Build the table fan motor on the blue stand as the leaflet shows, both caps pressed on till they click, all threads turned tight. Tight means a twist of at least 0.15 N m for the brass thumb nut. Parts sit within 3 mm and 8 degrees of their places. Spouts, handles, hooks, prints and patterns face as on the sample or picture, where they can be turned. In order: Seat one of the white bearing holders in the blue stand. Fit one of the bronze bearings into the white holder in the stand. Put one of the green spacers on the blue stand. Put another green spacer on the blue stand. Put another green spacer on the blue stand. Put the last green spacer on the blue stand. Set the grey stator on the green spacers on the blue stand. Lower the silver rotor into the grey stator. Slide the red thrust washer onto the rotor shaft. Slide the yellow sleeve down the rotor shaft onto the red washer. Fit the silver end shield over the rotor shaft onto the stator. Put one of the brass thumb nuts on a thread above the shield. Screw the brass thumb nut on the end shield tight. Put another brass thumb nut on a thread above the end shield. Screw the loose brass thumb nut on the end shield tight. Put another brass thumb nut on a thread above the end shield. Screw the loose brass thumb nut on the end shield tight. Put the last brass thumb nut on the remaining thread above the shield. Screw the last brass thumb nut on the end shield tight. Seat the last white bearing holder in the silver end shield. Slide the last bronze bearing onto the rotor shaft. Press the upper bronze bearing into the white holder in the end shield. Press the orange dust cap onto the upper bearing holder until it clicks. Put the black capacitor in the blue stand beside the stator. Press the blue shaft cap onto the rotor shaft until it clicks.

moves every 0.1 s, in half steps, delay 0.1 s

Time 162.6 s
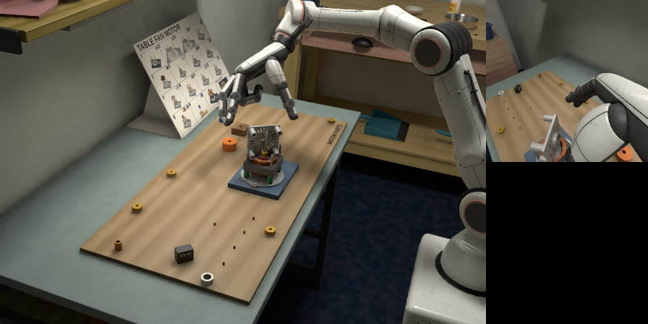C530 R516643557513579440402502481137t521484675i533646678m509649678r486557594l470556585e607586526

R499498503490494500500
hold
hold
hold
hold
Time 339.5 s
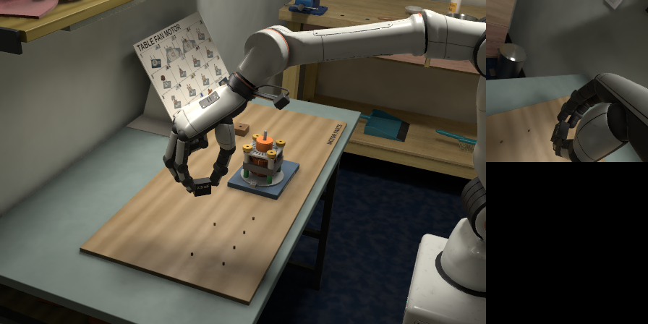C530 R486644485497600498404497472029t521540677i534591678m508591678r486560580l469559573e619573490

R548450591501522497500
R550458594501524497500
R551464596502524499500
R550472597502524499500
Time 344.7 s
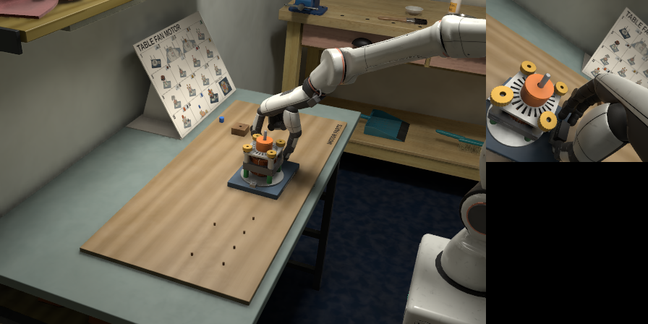C530 R528674568498600499411499545040t521535677i534597678m509596678r486557586l469557578e632571496

R501466502t501504500i499496500m500497500r500500506l501498506
R499466506500504500500t501509500i500494500m500492500
R495474513500508500500t500510500i500494500m500495500r500500504
R484482526500514500500t500505500i500494500m500495500
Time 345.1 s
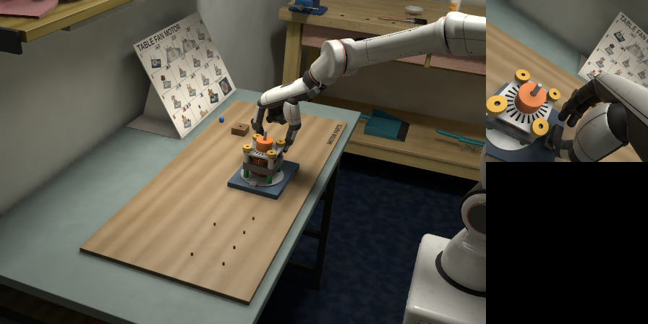C530 R527668569498600498411499546030t522541677i533592678m509592678r486557593l470555584e633571494

R475484541500520500500t500504500i500495500m500496500
R468490556502528499500t500502499i500497499m500497499l500501499
R463490567503534501500t500501500i500498500m500498500l500501500
R458494570503536501500t500501500m500499500
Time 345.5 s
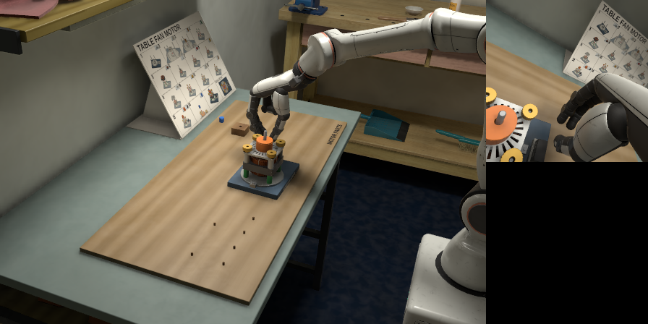C530 R521665579498600499421499561019t522546676i533587678m509587677r486557593l470555584e628572499

R457496571503536501500
R456498574504536499500
R456498574504538499500
R458498573504538499500
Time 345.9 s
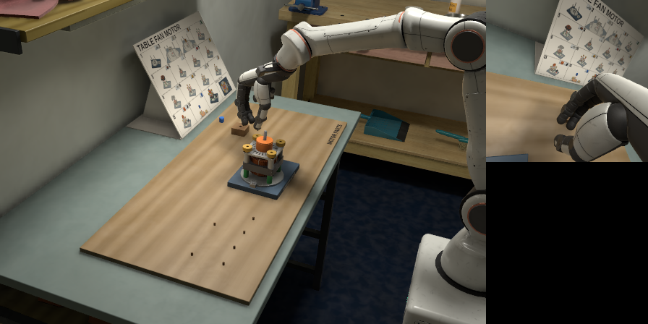C530 R512665595498600499440499580019t522547677i533586678m509586678r486557594l470556585e617576508

R458500573506538501500
R458500573506538501500
R458502573504536499500
R458502570503536501500
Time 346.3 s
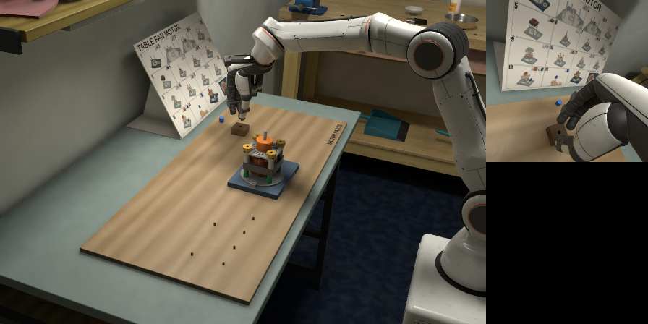C530 R502665611498600501465498594018t522547677i533586678m509586678r486557594l470556585e603584517

R460502569503534501500
R466502560504530499500
R471502549504526499500
R474502540503522501500
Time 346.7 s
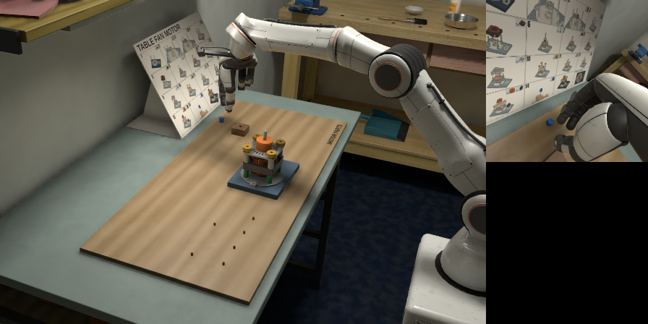C530 R493666626499600503491497600018t522547677i533586678m509586678r486557594l470556585e585605530

R479502534502516499500
R485502525502512499500
R492500513
hold
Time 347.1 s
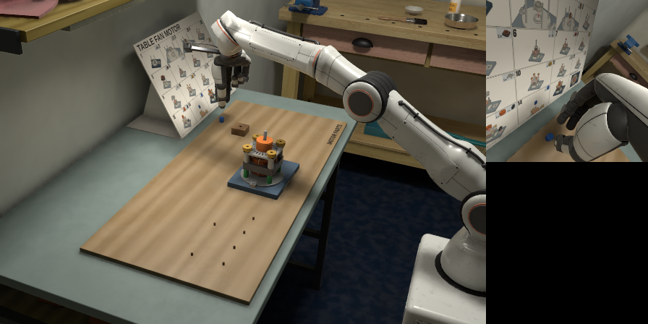C530 R490666632500600503501497600018t522547677i533586678m509586678r486557594l470556585e577619535

hold
hold
R503514498
R503532498
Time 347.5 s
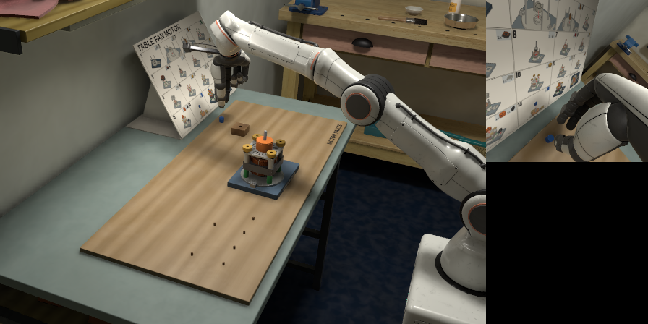C530 R489666632500600503501497600018t522547677i533586678m509586678r486557594l470556585e576621536

R503550498
R502554499t500502500i500496500m500497500
R501548497t500505500i500494500m500495500
R501532497i500493499m500495500
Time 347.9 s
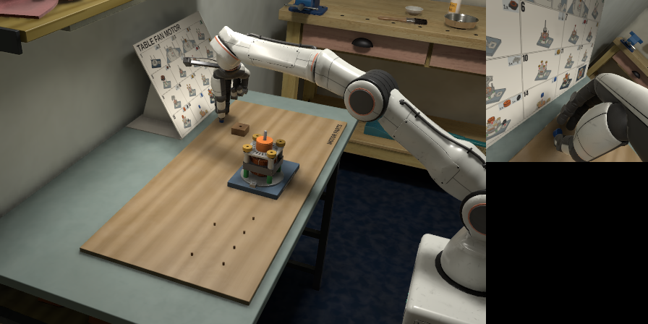C530 R490678632500600503501497600016t522548677i533584679m509585678r486557594l470556585e578618535

R502512499501502502500t500504500i500493499m500495500
R502502499t500504500i500494500m500495500
Rt499500500i500499500m500499500
Rt500505498i499499499m500499499r500500499l501500499
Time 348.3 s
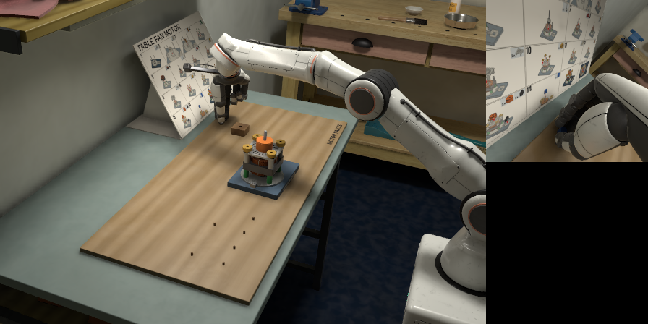C530 R490680632499600504502496600007t522551677i534578679m509580678r486557594l470556585e578617535

Rt501510497i499498498m500497498r500500496l501500496
Rt502513496i499495498m500495497
Rr500500496l501501496
Ri499494498m499494498r500500496l501501496
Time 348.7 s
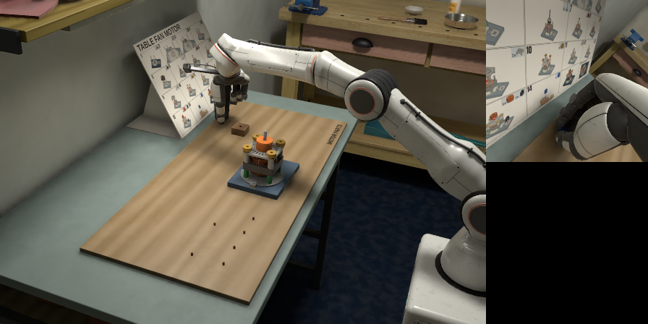C530 R490681632500600504502496600005t522553676i534578678m509580677r486557590l470556581e578618535

Rr500500496
Rr500501496l500501497
Rr500501496l500501497
hold
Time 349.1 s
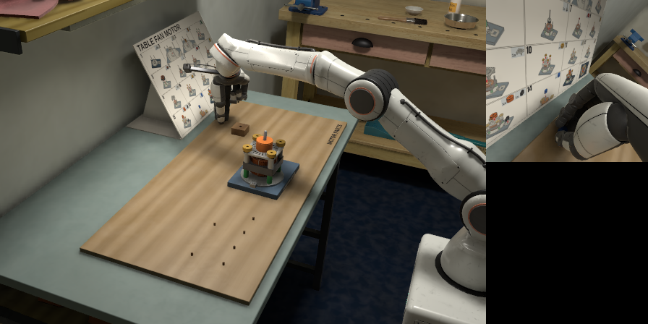C530 R490681632500600504502496600004t522553676i534578678m508579678r486558585l470558576e578618535

R502496499t500511497r499501496l500501497
R503484498
R502470496500498500500
R504464492500496500500r500502498l500501498
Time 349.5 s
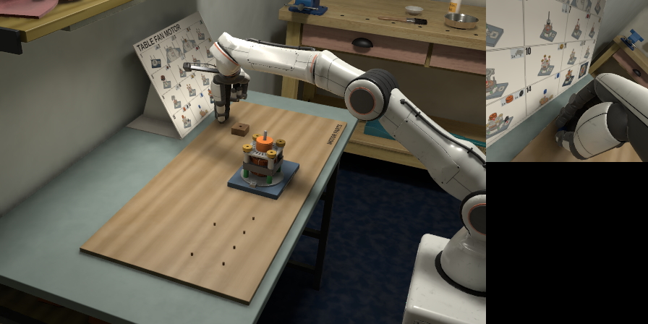C530 R490679632500600503502497600004t522553676i534578678m508579678r486558581l469559574e578617535

R507470485500494500500
R513472469500488500500
R519468453500482500500
R525460434500476500500
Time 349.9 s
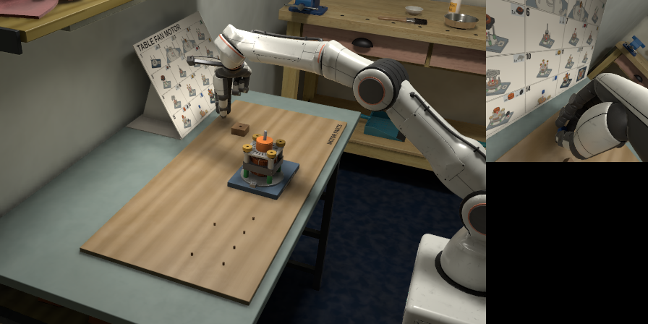C530 R491673627500600503494497600004t522553676i534578678m508579678r486560579l469560572e581610532

R529458422500470500500
R532458412500466500500
R534460411498464501500
R532462412497464499500
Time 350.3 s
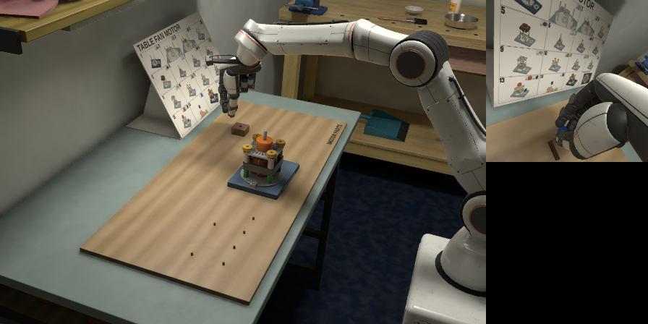C530 R498664610499600504471495596004t522553676i534578678m508579678r486560579l469560572e595590520

R533462414497466499500
R532464412497466499500
R532466412497466499500
R532466412497464499500
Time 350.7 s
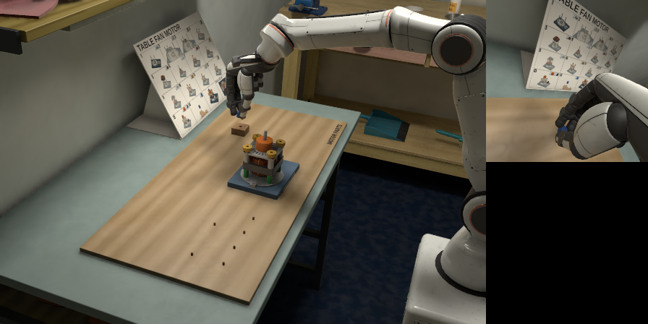C530 R505656589497600504445495583004t522553676i534578678m508579678r486560579l469560572e614576505

R532466412497464499500
R533466414497464499500
R532466412497464499500
R532466412497466499500
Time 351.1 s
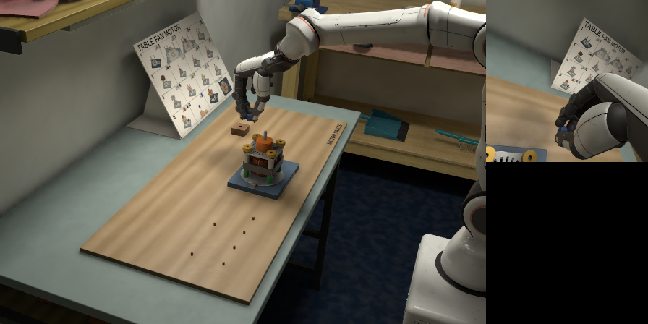C530 R511650572496600504427495568004t522553676i534578678m508579678r486560579l469560572e626572497

R532468415496466498500
R529470422496466498500
R525474430496470498500
R519480446497478499500
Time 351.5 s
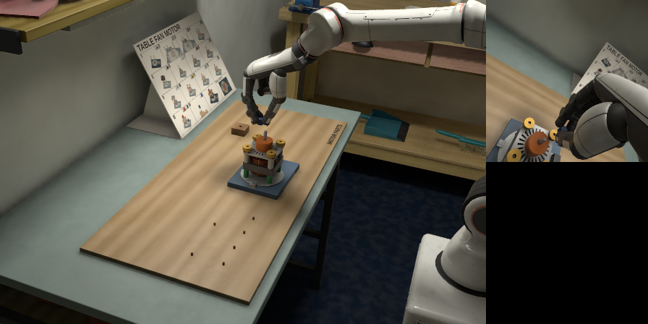C530 R518643555496600503412495548004t522553676i534578678m508579678r486560579l469560572e639570489

R512486465497486499500
R508492483496492498500
hold
hold
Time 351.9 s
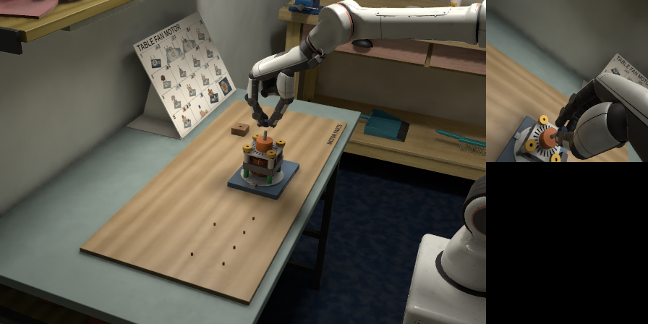C530 R520641548496600502408496539004t522553676i534578678m508579678r486560579l469560572e644570486

hold
R500500500498500501500
R500506500
R500516500
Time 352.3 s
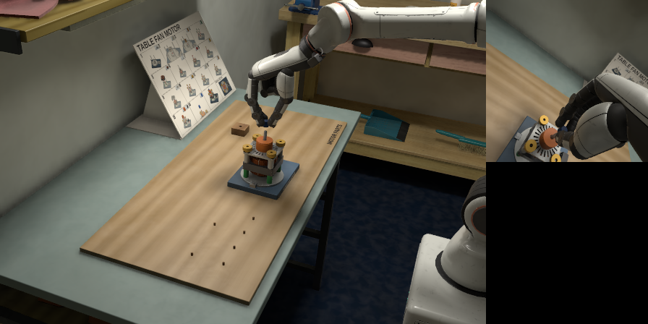C530 R520641548496600501408496539004t522553676i534578678m508579678r486560579l469560572e643570486

R500522500
R500520500
R503510501
R503504501t500506498i499495499m501496498r499501499
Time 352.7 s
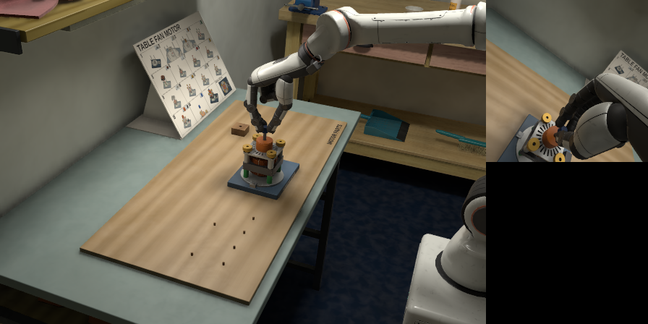C530 R520645548496600501408496539004t522553676i534578678m508579678r486560579l469560572e643570487

hold
hold
Rt501508498r500501500
R502502499t501513496i498494497m499494497r500500501l501499501
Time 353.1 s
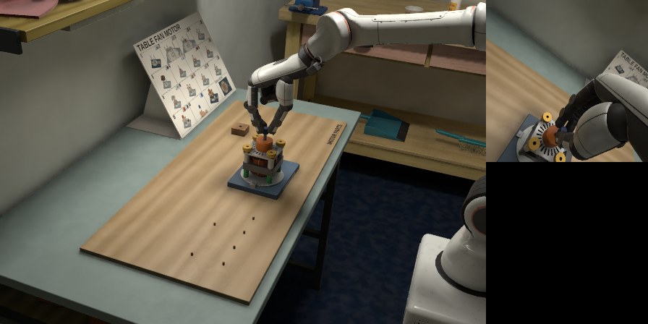C530 R520646548496600501408496539005t521552677i534577678m509579678r485561579l469560572e643570486

R502510499t502518494i498492496m499492496
R502516499t502519494
R500518500i498491497m499491496r500501499
R503520501t502521493i497490497m499490496
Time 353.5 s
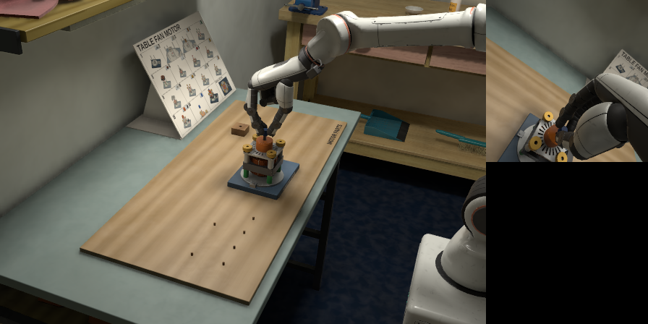C530 R520647548496600501408495539003t522553676i534577677m509579677r486560580l469559573e643570486

Rt502524491i497488496m499489495
Rt503526491i497487495m500488495
Rt503526490
hold
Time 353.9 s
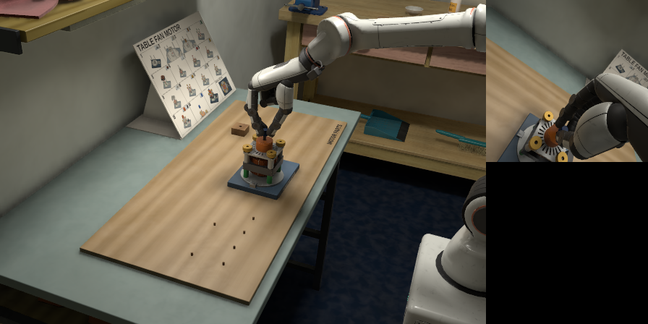C530 R520648548495600502408495539002t522554676i534577678m508578677r486561580l469559573e643570486

Rm499488494
hold
R502512499t501513496i498493497m500494497
R500502500t500499500i500501500m501500500
R500500500t500499500m501501500
Rt500499500i500502500m500501500
Rt500499500i500502500m500502500
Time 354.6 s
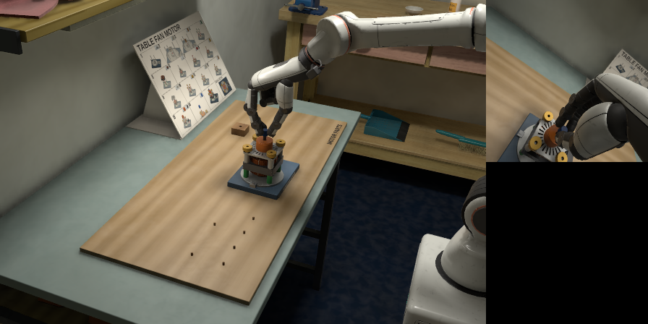C530 R520648548496600501408496539006t522552676i534578678m509580677r486561580l469559573e643570487

Rt500498500i500503500m500503500
Rt500497499i500504500m500504500
Rt500497499i500504500m500504500
Rt500499500m500504501
Ri500502500m500501500r500499502l501498503
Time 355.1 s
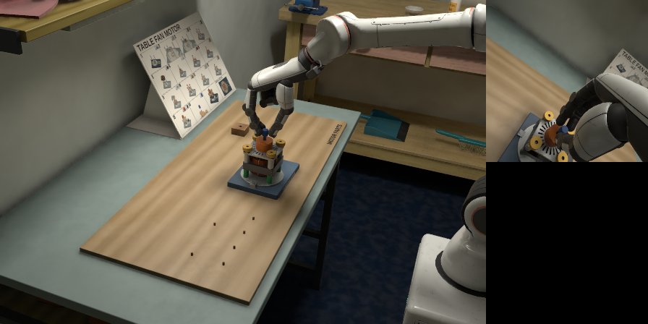C530 R520648548496600501408496539013t522549676i534582678m509584677r486561580l469559573e643570487

Rr500499505l500499505
R503488501t500499500m500499500r500495507l500498504
R504470499t500499500r500498508l501498507
R516452499t500493500i499507500m500506500r500500506
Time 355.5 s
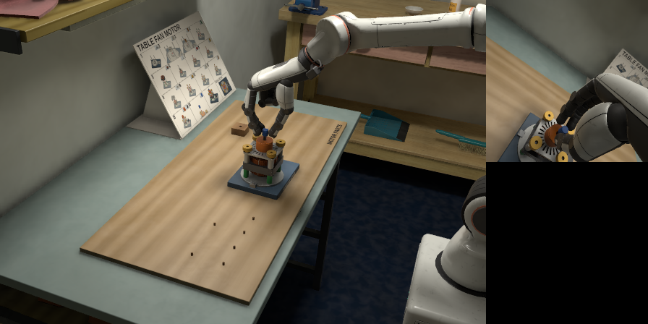C530 R520647548496600501408496539015t522549676i534584678m509585677r486559584l469557577e643570487

R535444498499500498500t500488500i499512500m500512500r500500506l501499505
R554444494499500496500t500484500i500516500m500517500r500500503
R570446493498500494500r500500502l500500502
R568454492r500500502l500500502
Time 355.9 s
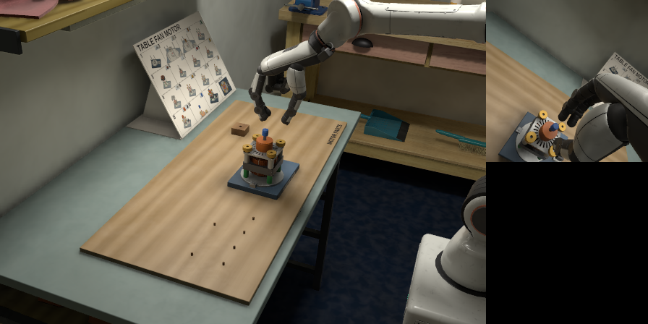C530 R527636547497600501408497539037t521538676i533596678m509596677r486557592l470555583e648571483

R553466495498500497500
R532482497
hold
R503500501
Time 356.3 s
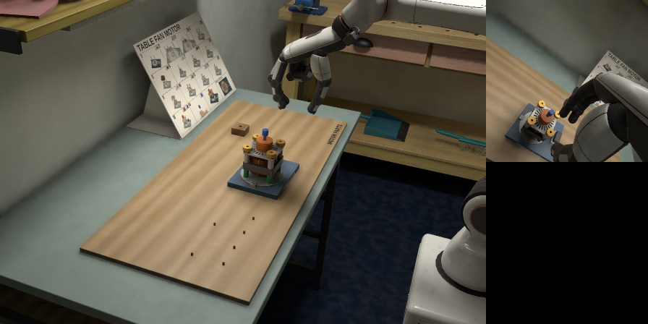C530 R538629546498600500408498540050t521531676i534602678m509602677r486557594l469555585e655572477

hold
hold
hold
hold
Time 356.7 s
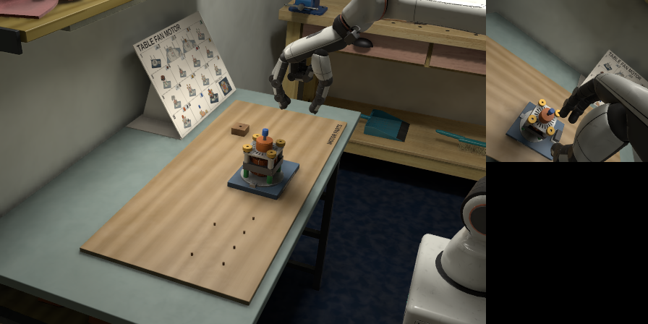C530 R538629546499600500408499540050t521531676i534602678m509603677r486557594l470555585e655572477

hold
hold
hold
hold
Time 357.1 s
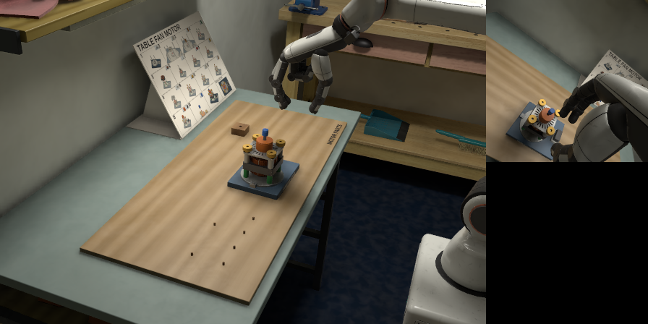C530 R538629546499600500408499540050t521531676i534602678m509603677r486557594l470555585e655572478

hold
hold
hold
hold
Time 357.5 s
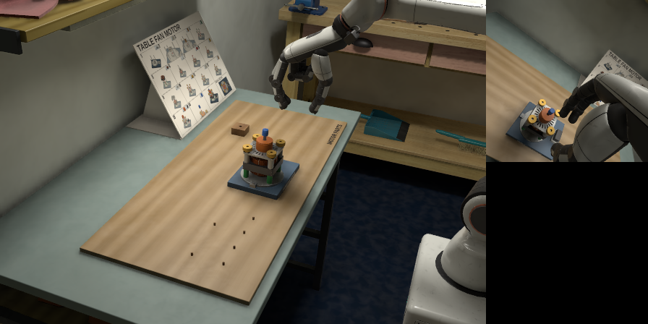C530 R538629546499600500408499540050t521531676i534602678m509603677r486557594l470555585e655572478

done
